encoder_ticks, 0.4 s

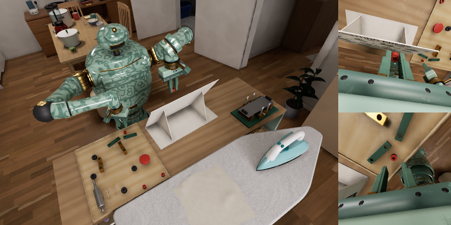R joints 117 40 -101 133 -112 96 101, 370 -133 80, 0 1 -100, -63 -77 -1, 31. L joints 144 20 -106 70 -100 129 5, 529 127 335, 0 0 -100, 3 -100 0, 17. Torso joints 240. Base. Camera 1139 -199 889, -63 30 -72, 49 87 -6
3382,2505,896,3557,778,3146,3194,31,3683,2274,844,2847,914,3512,2103,17,240,0,0,2048

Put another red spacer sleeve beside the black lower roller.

3320,2502,854,3545,714,3103,3210,31,3683,2274,844,2848,914,3512,2104,0,240,0,0,2048
